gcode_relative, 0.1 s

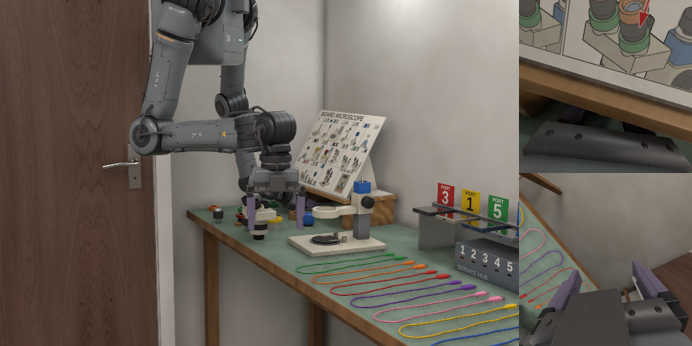R 269 -380 194, 0 0 -100, -96 -27 0, 94. L 222 649 18, 64 66 -39, 72 -69 0, 57. Base. Camera 511 -1732 528, -20 97 -16, 98 20 0

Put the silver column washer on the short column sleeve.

T2 G91 G1 X0.0 Y0.0 Z0.0 A0.0 B0.0 C0.0 S16.7
